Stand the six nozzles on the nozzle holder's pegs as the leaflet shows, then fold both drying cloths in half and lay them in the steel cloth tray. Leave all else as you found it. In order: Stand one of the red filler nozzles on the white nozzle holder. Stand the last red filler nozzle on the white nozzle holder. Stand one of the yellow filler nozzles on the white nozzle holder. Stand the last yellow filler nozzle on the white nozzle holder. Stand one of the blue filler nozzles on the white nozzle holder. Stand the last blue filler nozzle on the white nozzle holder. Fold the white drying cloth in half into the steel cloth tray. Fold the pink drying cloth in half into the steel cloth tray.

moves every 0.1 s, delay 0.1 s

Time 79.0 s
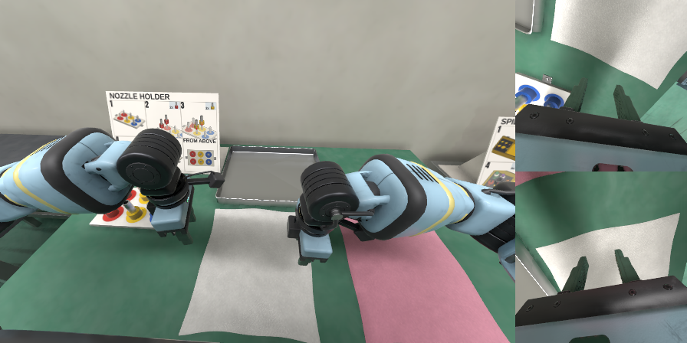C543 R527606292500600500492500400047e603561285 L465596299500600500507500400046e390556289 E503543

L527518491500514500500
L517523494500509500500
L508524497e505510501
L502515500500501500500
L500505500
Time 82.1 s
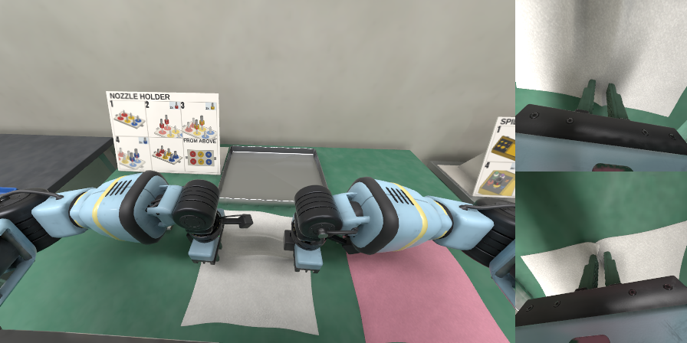C543 R527620291500600498492498400010e603568284 L474620297500600501491501400015e397569290 E503543

L499504502501500500494
R501502501500500500497
L499504502500500500496
hold
hold
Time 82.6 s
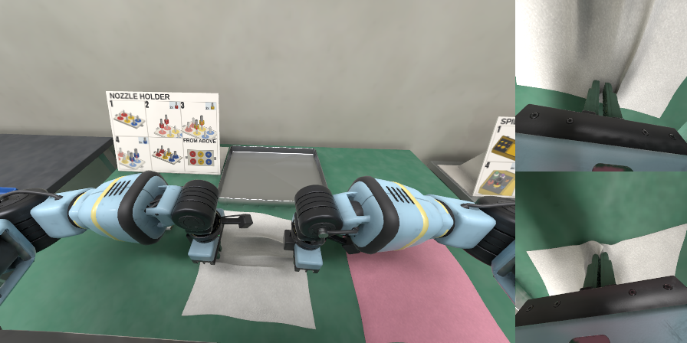C543 R527620291500600498492498400002e603567284 L475619297501600501491501400008e396569290 E503543

hold
L499504502501500501497
hold
hold
L498504502500500500497
hold
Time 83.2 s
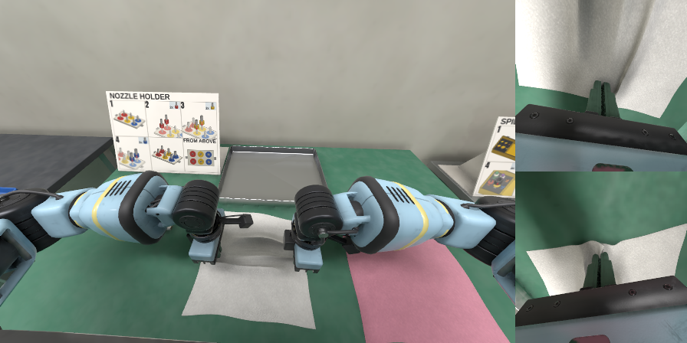C543 R527620291500600498492498400002e603567284 L475619297501600502491502400002e397569290 E503543

hold
R501492500 L498494501
R501480500 L498482501
R501468501 L499469501
R501460500 L499461500
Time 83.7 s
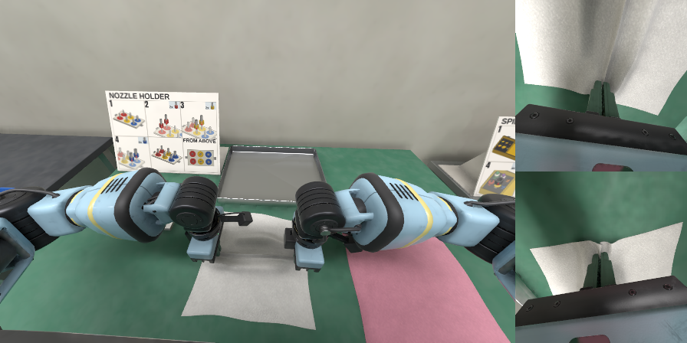C543 R527616291500600498492498400002e603566284 L475616296501600501491502400002e396567290 E503543

R501456499 L499457500e502474507
R501456499501500499500e499466506 L499457500499499501500e503466508
R501456500e499459505 L499456500e503461507
R501456500e499462503 L499456499e502464504
R501456499e499460500 L499457499e503462502
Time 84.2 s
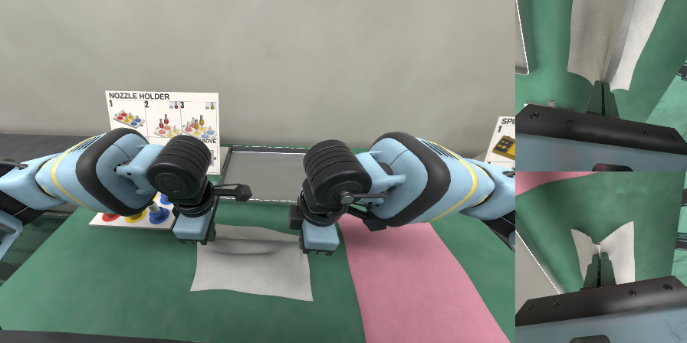C543 R527592291500600500491500400002e602547287 L475592297501600501492501400002e397549294 E503543

R501458499e499462499 L500459500499500502500e503463501
R501465499e499472498 L499466500e503471500
R501474500 L499475500e500477498
R500487500 L499487499
R501495500
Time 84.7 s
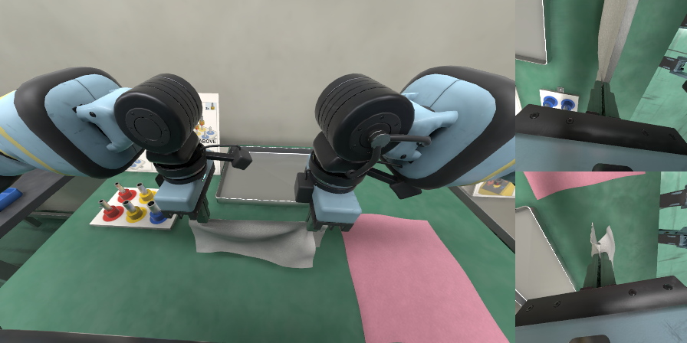C543 R527575291500600499491499400002e601535287 L475575297500600500492500400002e398535294 E503543

hold
hold
hold
hold
hold
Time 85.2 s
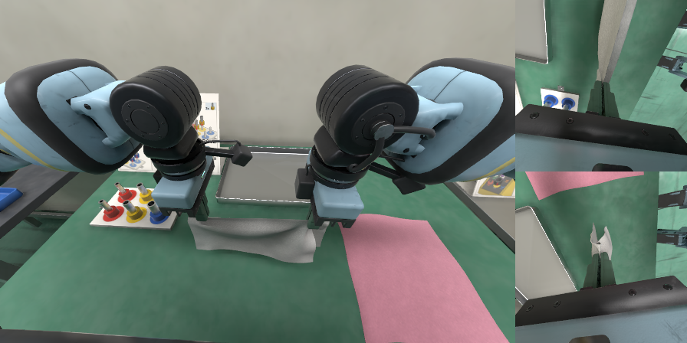C543 R527575291500600499491499400002e602535287 L475575297500600500492500400002e399535294 E503543

hold
hold
hold
hold
hold
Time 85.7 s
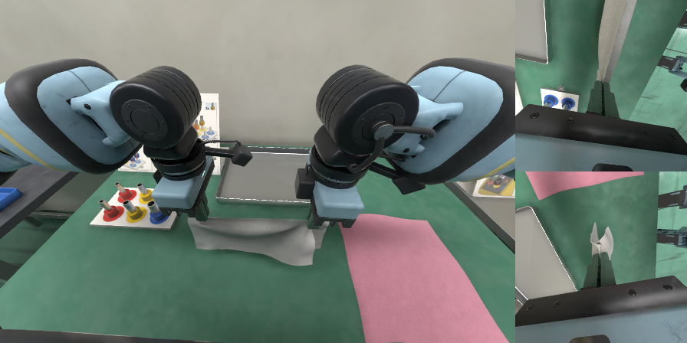C543 R527575291500600499491499400002e602535287 L475575297500600500492500400002e399535294 E503543

hold
hold
hold
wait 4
R503500513503500499500 L501499514503500500500
R505500528506500499500e504492497 L504499528505500500500
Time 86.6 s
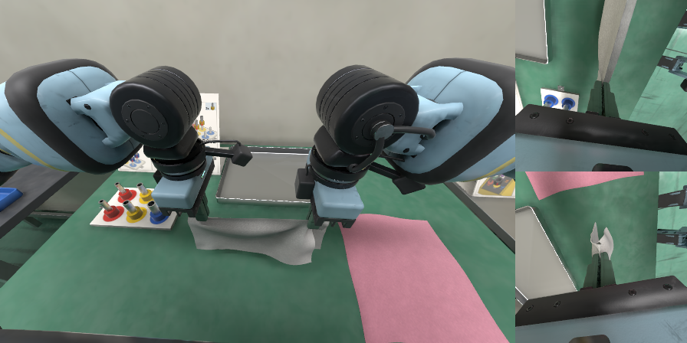C543 R527575292500600500491500400002e602535287 L475575297500600501492501400002e399535294 E503543

R508499542508500499500e506487495 L506500542507500500500
R510499551509500499500e504494497 L508500551509500500500
R511499556510500499500e501498499 L509499555511499499500
R511500557511499499500 L508499556511499499500
R510499556511499499500 L508499556511500500500
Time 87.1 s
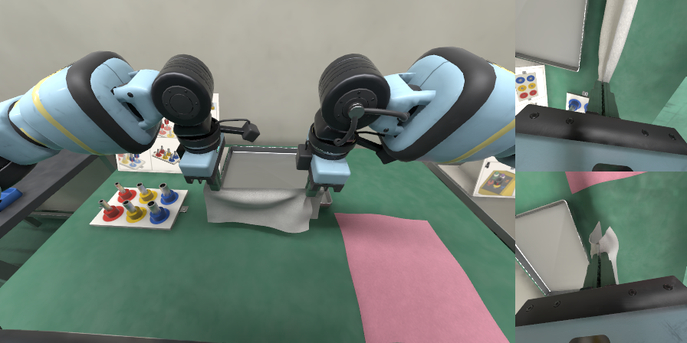C543 R531575314501599513491513401002e603532286 L479575319501599513492513401002e403535296 E503543

R510499556511500499500 L508499556511500500500e516497506
R511499557511500499500 L508499557511500500500
R511499557511500499500 L508498557512500499500
R511499557511500499500 L508498556512500499500
R510499557511500499500 L508498556511499500500
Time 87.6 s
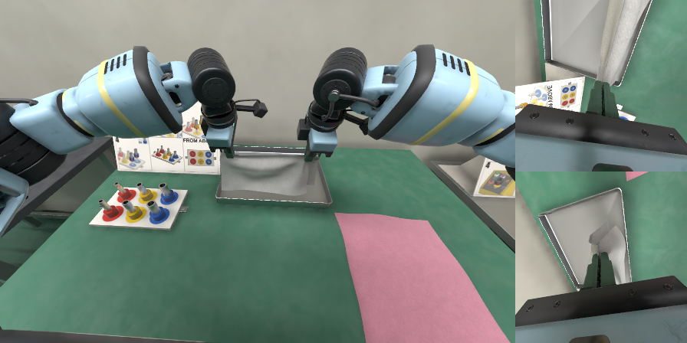C543 R536574346502594533493533406002e598533289 L484574351503594533493533406002e414536300 E503543

R511498557511500499500 L508498557511499500500e526499506
R511498556511500499500 L508498557511499500500e526499504
R511499556511500499500 L508497556512500499500e529501505
R511501555511500499500 L508499555512500499500e533503505
R510505551511500499500 L507504551511500500500
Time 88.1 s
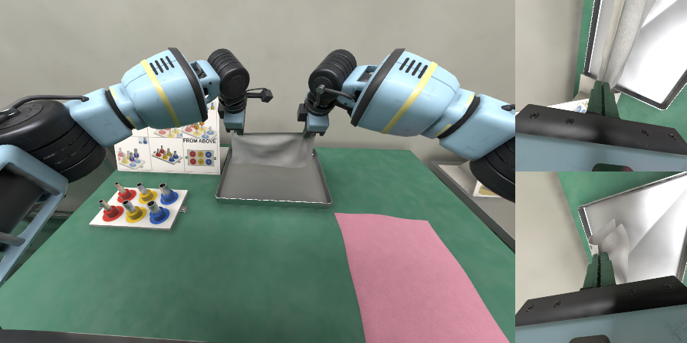C543 R541574373503588548494548413002e591535292 L489574377503588548494548413002e427536303 E503543

R509513542510500499500 L506512542509499500500
R506524521 L503523520506499500500
R503531499 L499531499
R500532483498500500500 L497533484498500500500
R500529476496500500500 L497531476495500500500
